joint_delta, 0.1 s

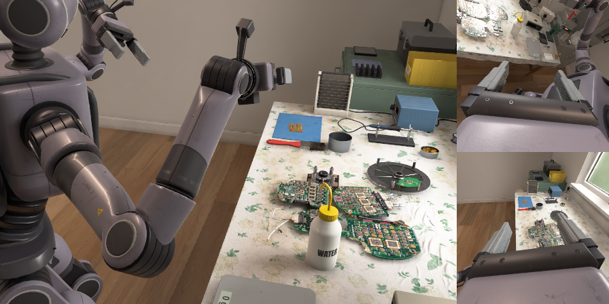R joints 15 77 29 115 -73 62 -21, 434 -358 469, 79 55 -28, 61 -76 23, 94. L joints 75 33 -28 130 -82 82 44, 314 47 436, 19 -84 -51, -82 -42 39, 94. Torso joints 352. Camera -96 -1042 743, 49 74 -46, 84 -54 3

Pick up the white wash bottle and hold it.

R466456454513527376413500 L499500500501500499500500
